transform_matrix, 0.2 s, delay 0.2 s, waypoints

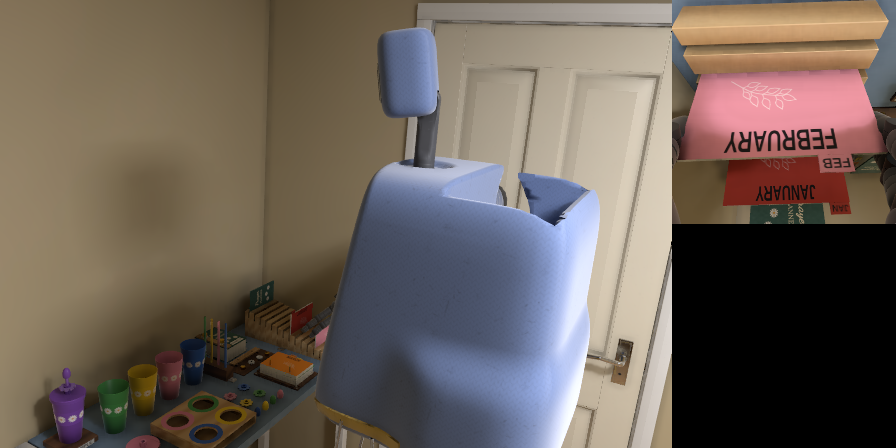R 686 -746 99, 64 2 -77, 5 100 7, 148, tips 0 -86 175, 15 75 177, -15 94 176. Base. Camera -346 992 1034, 48 -84 -26, -86 -51 6
matrix: -0.767 0.046 0.640 0.686 0.078 0.997 0.022 -0.746 -0.637 0.066 -0.768 0.099; gripper: 0.148; thumb: 0.000 -0.086 0.175; index: 0.015 0.075 0.177; middle: -0.015 0.094 0.176
base: 0.000 0.000 0.000

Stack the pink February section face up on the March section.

matrix: -0.769 0.048 0.638 0.686 0.079 0.997 0.019 -0.745 -0.635 0.065 -0.770 0.118; gripper: 0.132; thumb: 0.000 -0.074 0.178; index: 0.015 0.056 0.179; middle: -0.015 0.094 0.177
